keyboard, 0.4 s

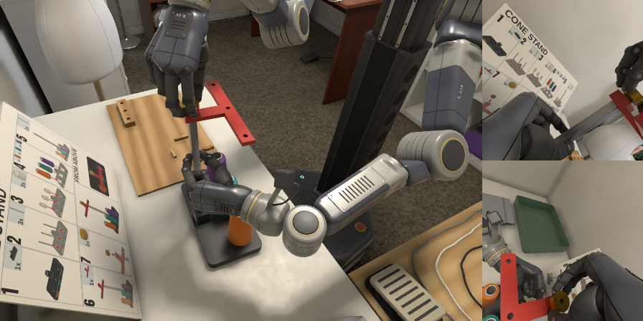R -71 310 422, 0 100 0, -28 0 -96, 25, tips 15 23 124, 24 61 125, 7 65 125, -10 40 66, -22 39 60. L -71 432 419, -39 0 92, 92 0 39, 1, tips 16 -36 124, 16 -58 125, 7 -45 63, -10 -43 56, -22 -42 51. Base. Camera 663, 2 72 69, 100 -3 0

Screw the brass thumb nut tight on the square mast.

R> d1 s1 e47 x17 thumb 1 9 -1 index -1 -6 -1 middle -1 -5 -2 ring 0 1 -4 little 1 0 -4 L> x1
